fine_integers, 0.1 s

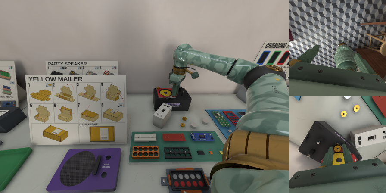R 439 -542 940, 0 0 -100, -18 98 0, 28. L 239 479 958, 1 0 -100, 57 -82 1, 110. Base. Head -44 34. Camera 188 -61 1261, 60 -58 -56, -69 -72 0
43924,-54225,93958,-2794,31255,18,2768,23857,47914,95759,29932,9344,61,11000,0,0,0,-7664,5930

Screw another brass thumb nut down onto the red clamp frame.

43932,-54222,93571,-3570,31168,10,2825,23868,47912,95757,29932,9344,62,11000,-1,-8,-3,-7657,5932
